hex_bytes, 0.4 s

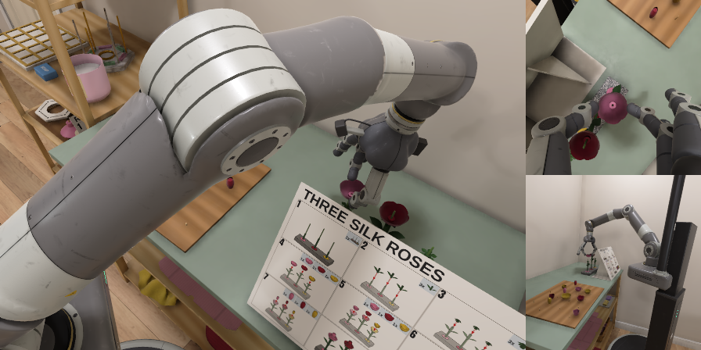R 207 560 485, -21 98 4, 9 -2 100, 47, tips 0 -37 175, 30 95 177, 0 33 178, -30 95 176. Camera 764, 2 74 67, 100 -3 0

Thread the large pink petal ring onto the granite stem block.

7E08048A5800800800C9E800800800800800800800800800800800800
